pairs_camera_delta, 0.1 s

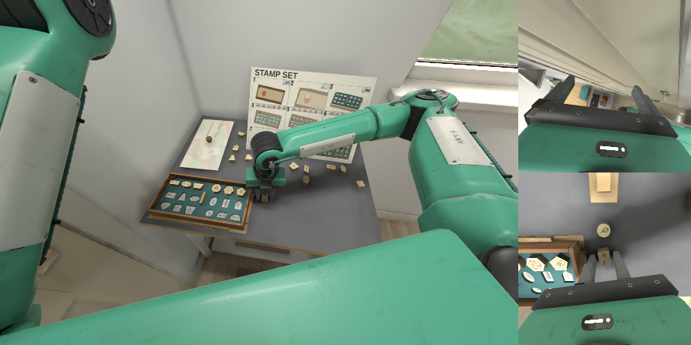R 19 76 607, 0 62 79, 100 0 0, 33. L -328 -164 -145, -66 75 8, 0 -11 99, 110. Base. Head -12 52. Camera 553, 0 -61 -79

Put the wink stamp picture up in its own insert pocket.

R: position x=+0 y=+4 z=+4 rotation rx=+0.0 ry=+0.0 rz=+0.1 grip=-17 | L: position x=+0 y=+0 z=+0 | base forward=+0 left=+0 turn_left=+0.0
